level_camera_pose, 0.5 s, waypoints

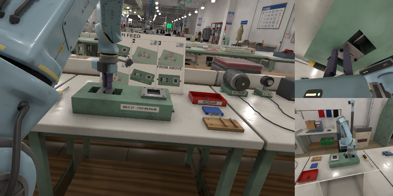R -132 221 674, 0 100 0, 80 1 -59, 15. Base. Camera 298, 3 36 93, 100 -8 0
R467555418500600500580501441015 B500500500

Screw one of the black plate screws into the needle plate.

R467555418500600501567501426000
